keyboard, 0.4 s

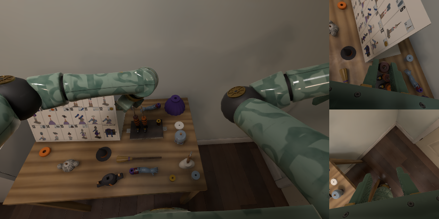R 458 306 257, 16 94 29, 89 -1 -46, 52. L -170 451 377, -53 81 26, 43 -1 90, 24. Base. Head -3 52. Camera 680, 0 79 61, 100 0 0

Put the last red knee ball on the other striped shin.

L> d79 f7 w8 x24
